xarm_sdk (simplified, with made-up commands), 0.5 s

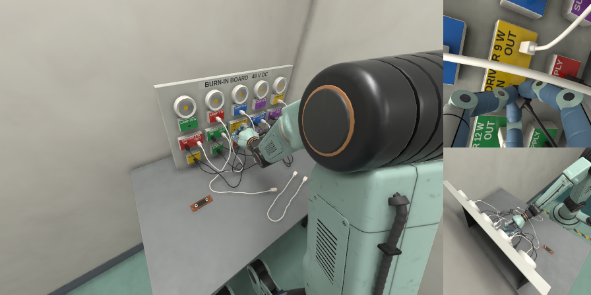R 543 -219 956, 93 -26 -25, -19 25 -95, 6, tips 0 -7 142, 12 3 144, -12 3 144. Base. Head -31 39. Camera 74 165 1344, 66 -41 -63, -52 -85 0
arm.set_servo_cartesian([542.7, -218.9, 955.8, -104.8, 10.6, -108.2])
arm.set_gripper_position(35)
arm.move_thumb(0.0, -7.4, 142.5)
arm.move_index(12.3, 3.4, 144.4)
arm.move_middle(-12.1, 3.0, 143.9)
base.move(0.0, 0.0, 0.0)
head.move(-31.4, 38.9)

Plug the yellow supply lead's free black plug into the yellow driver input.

arm.set_servo_cartesian([543.0, -219.5, 956.3, -117.0, 9.6, -104.4])
arm.set_gripper_position(0)
arm.move_thumb(0.0, 0.6, 137.7)
arm.move_index(-5.9, -3.6, 133.9)
arm.move_middle(6.1, -3.3, 133.6)
